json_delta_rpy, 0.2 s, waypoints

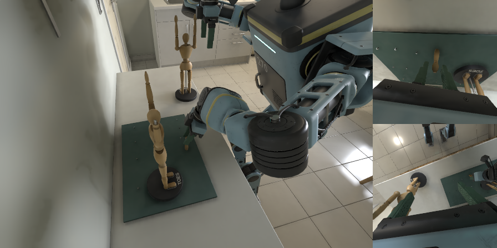R 349 -111 371, 0 0 -100, 0 100 0, 110. L 465 146 78, 41 -3 -91, 9 100 0, 32. Base. Camera 530 634 629, -9 -72 -69, -99 13 0

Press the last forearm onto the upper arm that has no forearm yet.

{"right": {"position": {"x": -0.1, "y": 0.1, "z": 0.1}}, "left": {"position": {"x": 0.1, "y": 1.0, "z": -28.0}, "rotation": {"roll": 0.0, "pitch": -0.1, "yaw": 0.0}}, "base": {"forward": 0.0, "left": 0.1, "turn_left": 0.0}}
